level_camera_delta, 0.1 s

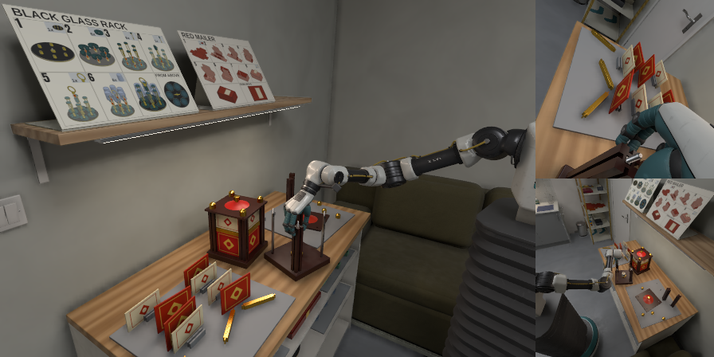R 109 524 951, -1 100 -1, -80 -1 -60, 39, tips 15 20 124, 24 74 125, 6 74 125, -10 40 64, -22 40 58. Base. Camera 724, 0 33 94, 100 0 0

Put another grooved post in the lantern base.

R500481500500500500501t500499500i500500500m500501500r500500502l500500500 B500500500
